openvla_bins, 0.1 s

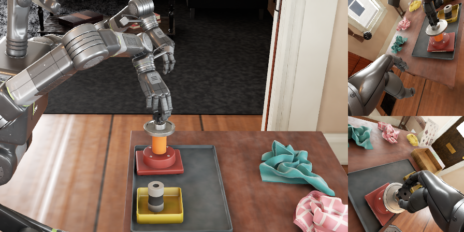R -45 -7 1645, -2 89 46, 54 40 -74, 33, tips 16 23 124, 23 70 125, 6 72 125, -11 43 56, -22 42 51. L -53 -176 1874, -2 89 46, -74 -32 59, 56, tips 15 -11 125, 23 -82 126, 6 -82 125, -10 -40 66, -22 -39 59. Base. Camera 945, 2 -89 -46

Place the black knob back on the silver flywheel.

128 128 129 127 153 141 49 128 121 130 129 131 129 128 131 129 128 128 128 128 128 128 128 128 128 128 128 128 150 128 128 128 128 128 128 128 128 128 128 128 128 128 128 128 128 128 128
